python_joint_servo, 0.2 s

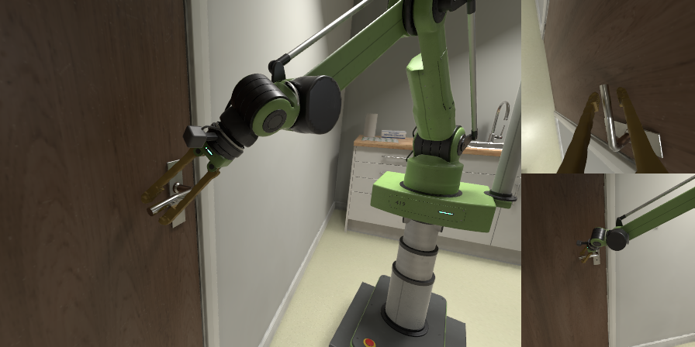R joints 15 42 121 -33 56 -25, 956 -368 1018, 40 -59 -70, 19 -70 69, 34. Torso joints 248. Camera 1185 33 1195, -77 -58 -26, -60 80 1
arm.servo_j([0.265, 0.740, 2.105, -0.582, 0.983, -0.441])
arm.gripper.move(0.034)
torso.move(0.248)

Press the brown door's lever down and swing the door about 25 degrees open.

pass
